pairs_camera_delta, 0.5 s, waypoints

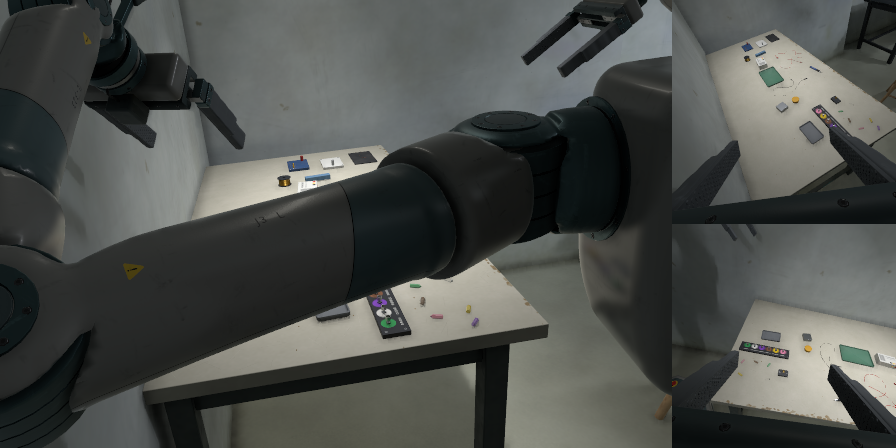R 411 -316 1023, -76 63 16, -17 -43 89, 128. L -202 -121 733, 21 29 93, 97 5 -24, 128. Camera 594, -9 -92 -39

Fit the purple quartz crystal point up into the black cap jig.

R: position x=-6 y=-54 z=-24 rotation rx=+0.1 ry=-0.1 rz=+0.0 | L: position x=-6 y=-54 z=-23 rotation rx=+0.1 ry=+0.0 rz=+0.0
